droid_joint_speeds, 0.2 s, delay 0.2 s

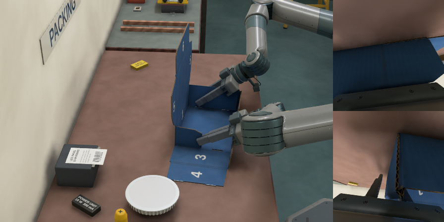R joints 96 29 -108 125 -144 84 -75, 654 -88 31, 76 2 -65, -2 100 1, 43. L joints 100 39 -123 140 15 -89 116, 611 182 39, 87 0 -49, -1 100 0, 2. Torso joints 529. Base. Camera 438 1559 1041, 17 -82 -54, -98 -21 0

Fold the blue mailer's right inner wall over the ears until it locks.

[0.01, -0.04, 0.00, -0.01, 0.04, 0.06, 0.01, 0.71, 0.00, 0.00, 0.00, 0.00, 0.00, 0.00, 0.00, 1.00, 0.000, 0.000, 0.000, 0.00]
